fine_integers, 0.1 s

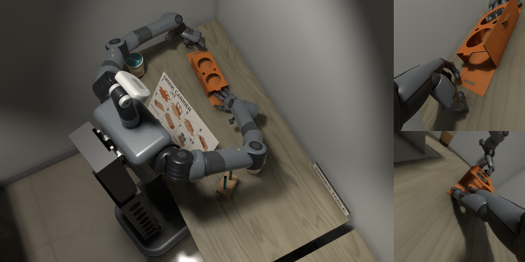R 534 14 -26, 0 12 -99, 13 98 12, 48, tips 71 87 86, 34 146 93, 6 156 97, -22 148 93. L 635 386 14, 9 -11 -99, -62 77 -14, 17, tips 17 -23 108, 26 -70 109, 6 -44 75, -13 -40 66. Base. Camera -148 -685 1792, 24 35 -90, 77 -64 -4
53369,1368,-2557,-2013,-31174,-1938,4752,7081,8713,8587,3373,14595,9272,560,15636,9715,-2227,14773,9297,63511,38577,1438,-10343,29106,-2083,1736,1725,-2289,10789,2604,-6964,10894,560,-4386,7496,-1308,-3997,6647,0,0,0

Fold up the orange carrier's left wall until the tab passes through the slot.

53277,1085,-4086,-2019,-31411,-1101,5479,7846,7813,8986,3391,14592,9291,560,15210,10246,-2218,14785,9365,63656,38554,24,-10345,29109,-2050,1713,1731,-2285,10706,2614,-6959,10863,560,-4397,7419,-1307,-4084,6656,6,0,-5
